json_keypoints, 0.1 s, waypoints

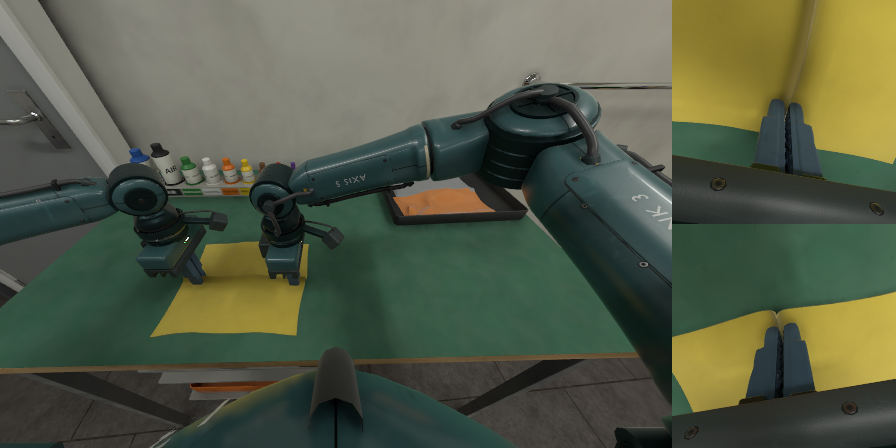R 384 85 15, 0 0 -100, -100 0 0, 2. L 387 284 15, -1 0 -100, -100 0 1, 2. Base. Head 0 41. Camera 113 0 399, 75 0 -66, 0 -100 0
{"right": {"points": [384.6, 84.6, 134.8, 395.4, 84.8, 14.8, 372.9, 84.8, 14.8]}, "left": {"points": [387.8, 283.8, 134.5, 375.5, 283.7, 14.7, 397.7, 283.6, 14.4]}, "base": [0.0, 0.0, 0.000], "head": [0.000, 0.722]}

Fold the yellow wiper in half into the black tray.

{"right": {"points": [385.6, 84.6, 147.8, 395.1, 85.1, 27.8, 375.1, 84.7, 27.9]}, "left": {"points": [387.7, 284.6, 148.5, 376.6, 283.7, 28.6, 396.6, 283.9, 28.4]}, "base": [-0.2, -0.4, 0.000], "head": [0.014, 0.730]}
